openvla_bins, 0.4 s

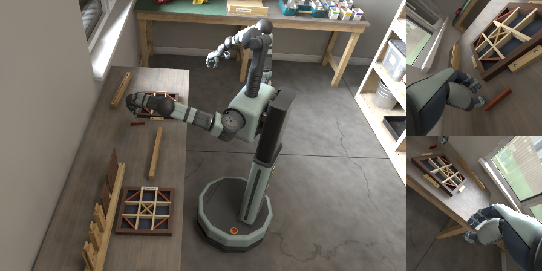R 57 -445 2018, -7 72 69, -98 -16 7, 16, tips 13 25 104, 20 54 105, 6 54 105, -8 34 55. L -396 -122 1830, -5 73 69, 27 67 -69, 17, tips 13 -25 104, 20 -54 106, 5 -54 105, -8 -33 55. Base. Camera 1277, 7 -72 -69

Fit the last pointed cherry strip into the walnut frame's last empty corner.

128 128 128 128 128 128 50 128 128 128 128 128 128 128 128 128 128 128 128 121 136 120 131 133 136 53 128 128 128 128 128 128 128 128 128 128 128 128 128 128 128
